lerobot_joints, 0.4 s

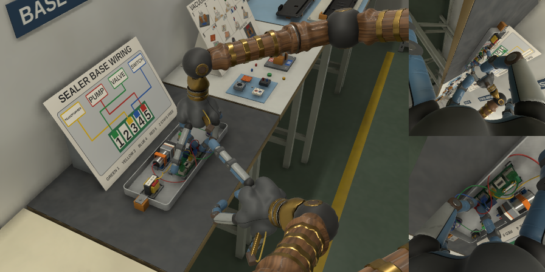R joints 21 69 -87 68 70 -84 46, 795 -73 39, 0 3 -100, 100 2 0, 2, tips 0 -12 179, 142 0 159, 0 10 178, -146 0 157. L joints 57 85 -136 137 -16 -59 12, 592 137 112, 78 -35 -53, 41 91 0, 28, tips 0 24 163, 146 0 157, 0 -23 162, -146 0 158. Torso joints 405. Base. Camera 321 750 873, 37 -67 -64, -88 -48 -1
{"right_j1.pos": 21.5, "right_j2.pos": 69.0, "right_j3.pos": -86.6, "right_j4.pos": 68.4, "right_j5.pos": 70.2, "right_j6.pos": -84.2, "right_j7.pos": 46.0, "right_grip.pos": 1, "right_thumb_x.pos": 0.0, "right_thumb_y.pos": -11.9, "right_thumb_z.pos": 179.2, "right_index_x.pos": 141.8, "right_index_y.pos": 0.3, "right_index_z.pos": 159.4, "right_middle_x.pos": 0.1, "right_middle_y.pos": 9.6, "right_middle_z.pos": 177.7, "right_ring_x.pos": -145.7, "right_ring_y.pos": 0.0, "right_ring_z.pos": 157.0, "left_j1.pos": 57.0, "left_j2.pos": 85.2, "left_j3.pos": -135.6, "left_j4.pos": 137.0, "left_j5.pos": -16.4, "left_j6.pos": -58.5, "left_j7.pos": 11.9, "left_grip.pos": 14, "left_thumb_x.pos": 0.0, "left_thumb_y.pos": 23.9, "left_thumb_z.pos": 162.5, "left_index_x.pos": 146.1, "left_index_y.pos": -0.2, "left_index_z.pos": 157.5, "left_middle_x.pos": 0.0, "left_middle_y.pos": -23.5, "left_middle_z.pos": 162.4, "left_ring_x.pos": -146.0, "left_ring_y.pos": -0.1, "left_ring_z.pos": 157.6, "t1.pos": 405.4, "forward.pos": 0.0, "left.pos": 0.0, "turn_left.pos": 0.0}

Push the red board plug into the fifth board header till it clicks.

{"right_j1.pos": 21.3, "right_j2.pos": 69.5, "right_j3.pos": -87.5, "right_j4.pos": 67.8, "right_j5.pos": 71.1, "right_j6.pos": -83.5, "right_j7.pos": 45.9, "right_grip.pos": 0, "right_thumb_x.pos": 0.0, "right_thumb_y.pos": 6.2, "right_thumb_z.pos": 168.1, "right_index_x.pos": 139.9, "right_index_y.pos": 0.3, "right_index_z.pos": 160.3, "right_middle_x.pos": 0.1, "right_middle_y.pos": -2.1, "right_middle_z.pos": 171.8, "right_ring_x.pos": -140.9, "right_ring_y.pos": 0.0, "right_ring_z.pos": 160.0, "left_j1.pos": 56.9, "left_j2.pos": 85.4, "left_j3.pos": -135.4, "left_j4.pos": 137.0, "left_j5.pos": -16.1, "left_j6.pos": -58.5, "left_j7.pos": 11.9, "left_grip.pos": 14, "left_thumb_x.pos": 0.0, "left_thumb_y.pos": 24.5, "left_thumb_z.pos": 162.2, "left_index_x.pos": 145.9, "left_index_y.pos": -0.2, "left_index_z.pos": 157.6, "left_middle_x.pos": 0.0, "left_middle_y.pos": -23.6, "left_middle_z.pos": 162.4, "left_ring_x.pos": -146.0, "left_ring_y.pos": -0.1, "left_ring_z.pos": 157.8, "t1.pos": 403.9, "forward.pos": 0.1, "left.pos": 0.0, "turn_left.pos": 0.0}
